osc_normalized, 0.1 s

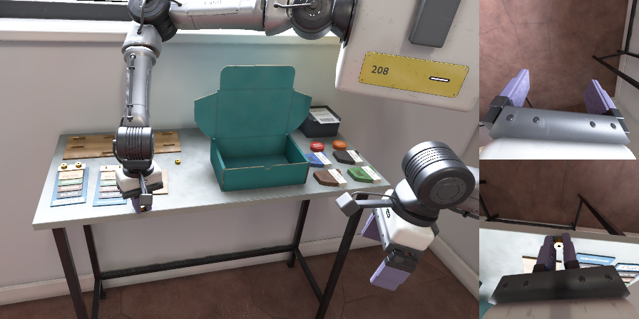R 308 -547 817, 0 0 -100, 73 -68 0, 15. L 443 -36 963, 2 -16 -99, -100 -9 0, 94. Base. Camera 900 -199 1395, -82 -16 -54, -25 97 8

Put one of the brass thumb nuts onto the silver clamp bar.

[-0.022, -0.026, 0.034, -0.013, -0.010, 0.092, 1.00, 0.000, 0.000, 0.000, 0.000, 0.000, 0.000, -1.00, 0.000, 0.000, 0.000]
